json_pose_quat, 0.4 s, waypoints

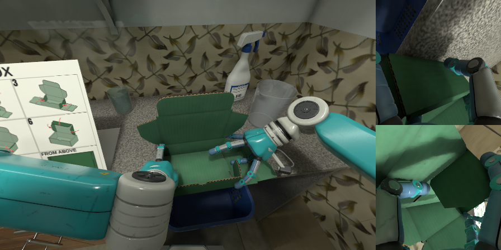R 372 -116 26, -9 70 -70, -8 70 71, 83, tips 0 -24 118, 72 0 121, 0 73 124, -63 0 122. L 334 71 27, 60 8 -79, -4 100 8, 18, tips 0 20 123, 96 0 108, 0 -12 125, -65 0 122. Base. Head 0 45. Camera 156 0 384, 71 0 -71, 0 -100 0
{"right": {"position": [0.372, -0.116, 0.026], "rotation": [0.027, 0.055, -0.922, -0.383], "gripper": 0.083, "thumb": [0.000, -0.024, 0.118], "index": [0.072, 0.000, 0.121], "middle": [0.000, 0.073, 0.124], "ring": [-0.063, 0.000, 0.122]}, "left": {"position": [0.334, 0.071, 0.027], "rotation": [0.318, -0.005, 0.947, 0.043], "gripper": 0.018, "thumb": [0.000, 0.020, 0.123], "index": [0.096, 0.000, 0.108], "middle": [0.000, -0.012, 0.125], "ring": [-0.065, 0.000, 0.122]}, "base": [0.000, 0.000, 0.000], "head": [0.001, 0.784]}

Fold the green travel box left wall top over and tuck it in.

{"right": {"position": [0.371, -0.119, 0.022], "rotation": [0.033, 0.055, -0.922, -0.381], "gripper": 0.091, "thumb": [0.000, -0.031, 0.121], "index": [0.061, 0.000, 0.124], "middle": [0.000, 0.073, 0.123], "ring": [-0.050, 0.000, 0.124]}, "left": {"position": [0.333, 0.077, 0.029], "rotation": [0.330, -0.012, 0.943, 0.051], "gripper": 0.004, "index": [0.097, 0.000, 0.108], "middle": [0.000, -0.005, 0.122], "ring": [-0.046, 0.000, 0.125]}, "head": [-0.003, 0.784]}
